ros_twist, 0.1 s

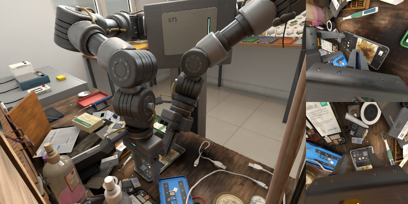R 590 -141 29, 0 0 -100, -63 -78 0, 61. L 520 -94 34, 47 -39 -79, -61 50 -61, 8. Base. Camera 936 -35 425, -87 -16 -47, -12 99 -11

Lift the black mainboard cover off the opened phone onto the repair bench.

right_twist: {linear: {x: -0.041, y: -0.013, z: 0.001}, angular: {x: 0.00, y: 0.00, z: 0.00}}
right_gripper: {position: 0.072}
left_twist: {linear: {x: 0.000, y: 0.000, z: 0.000}, angular: {x: 0.00, y: 0.00, z: 0.00}}
left_gripper: {position: 0.000}
cmd_vel: {linear: {x: 0.000, y: 0.000}, angular: {z: 0.00}}
